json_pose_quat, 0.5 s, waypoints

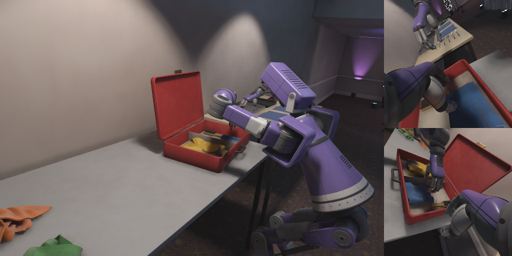R 558 -285 184, 4 8 -100, 53 84 9, 37, tips 15 21 124, 21 72 125, 4 73 126, -12 72 122. L 535 -91 121, 0 -1 -100, -32 95 -1, 50, tips 15 -15 124, 21 -79 125, 3 -80 125, -13 -80 122. Base. Camera -317 1262 604, 62 -72 -31, -73 -67 9
{"right": {"position": [0.558, -0.285, 0.184], "rotation": [0.010, 0.276, 0.960, 0.042], "gripper": 0.037, "thumb": [0.015, 0.021, 0.124], "index": [0.021, 0.072, 0.125], "middle": [0.004, 0.073, 0.126], "ring": [-0.012, 0.072, 0.122]}, "left": {"position": [0.535, -0.091, 0.121], "rotation": [0.001, -0.160, 0.987, -0.007], "gripper": 0.050, "thumb": [0.015, -0.015, 0.124], "index": [0.021, -0.079, 0.125], "middle": [0.003, -0.080, 0.125], "ring": [-0.013, -0.080, 0.122]}, "base": [0.000, 0.000, 0.000]}

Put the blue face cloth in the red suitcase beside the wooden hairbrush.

{"left": {"position": [0.536, -0.114, 0.051], "rotation": [-0.004, -0.134, 0.991, 0.016], "middle": [0.004, -0.080, 0.125]}}
